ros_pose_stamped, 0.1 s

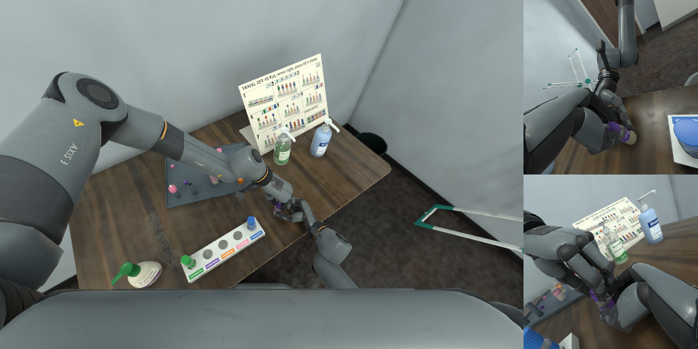R 420 -69 40, 24 88 -40, 97 -26 1, 21, tips 17 25 124, 25 63 126, 6 62 125, -14 43 57. L 419 -60 78, 6 -4 -100, 34 94 -2, 15, tips 17 -31 123, 25 -62 125, 6 -62 124, -13 -42 57. Base. Head 0 57. Camera 120 0 726, 55 0 -84, 0 -100 0
right_pose: {position: {x: 0.4196, y: -0.0690, z: 0.0398}, orientation: {x: -0.663, y: -0.511, z: -0.437, w: 0.330}}
right_gripper: {position: 0.0206}
right_thumb: {thumb_x: 0.0172, thumb_y: 0.0253, thumb_z: 0.1237}
right_index: {index_x: 0.0249, index_y: 0.0632, index_z: 0.1259}
right_middle: {middle_x: 0.0056, middle_y: 0.0616, middle_z: 0.1250}
right_ring: {ring_x: -0.0136, ring_y: 0.0431, ring_z: 0.0567}
left_pose: {position: {x: 0.4191, y: -0.0597, z: 0.0782}, orientation: {x: 0.173, y: 0.984, z: -0.014, w: 0.031}}
left_gripper: {position: 0.0147}
left_thumb: {thumb_x: 0.0168, thumb_y: -0.0309, thumb_z: 0.1232}
left_index: {index_x: 0.0249, index_y: -0.0623, index_z: 0.1245}
left_middle: {middle_x: 0.0056, middle_y: -0.0619, middle_z: 0.1244}
left_ring: {ring_x: -0.0135, ring_y: -0.0421, ring_z: 0.0569}
base: {forward: 0.0000, left: 0.0000, turn_left: 0.000}
head: {pan: -0.002, tilt: 0.994}

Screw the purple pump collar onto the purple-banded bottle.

right_pose: {position: {x: 0.4196, y: -0.0690, z: 0.0392}, orientation: {x: -0.662, y: -0.512, z: -0.436, w: 0.332}}
right_gripper: {position: 0.0057}
right_thumb: {thumb_x: 0.0252, thumb_y: 0.0758, thumb_z: 0.0965}
right_index: {index_x: 0.0225, index_y: 0.0335, index_z: 0.1123}
right_middle: {middle_x: 0.0056, middle_y: 0.0362, middle_z: 0.1110}
right_ring: {ring_x: -0.0134, ring_y: 0.0427, ring_z: 0.0567}
left_pose: {position: {x: 0.4194, y: -0.0599, z: 0.0790}, orientation: {x: 0.174, y: 0.984, z: -0.015, w: 0.032}}
left_gripper: {position: 0.0000}
left_thumb: {thumb_x: 0.0236, thumb_y: -0.0764, thumb_z: 0.0969}
left_index: {index_x: 0.0229, index_y: -0.0360, index_z: 0.1125}
left_middle: {middle_x: 0.0056, middle_y: -0.0390, middle_z: 0.1114}
left_ring: {ring_x: -0.0132, ring_y: -0.0413, ring_z: 0.0573}
base: {forward: -0.0001, left: 0.0000, turn_left: 0.000}
